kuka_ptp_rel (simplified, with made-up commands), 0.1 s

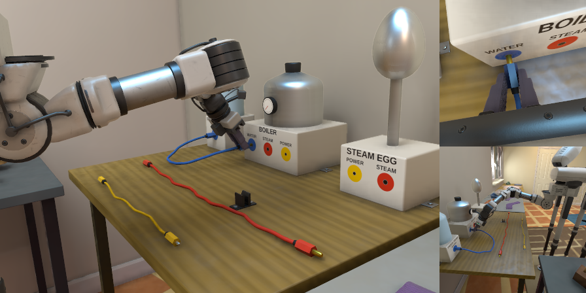R joints 7 103 -102 91 -112 70 81, 804 356 64, 55 9 -83, 17 -98 1, 18. Torso joints 637. Base. Camera 301 -708 345, 36 90 -24, 92 -38 -5

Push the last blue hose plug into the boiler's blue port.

PTP_REL {A1 -0.29, A2 -0.22, A3 -0.04, A4 -1.19, A5 0.16, A6 -0.29, A7 -0.88}
GRIP(0.0)
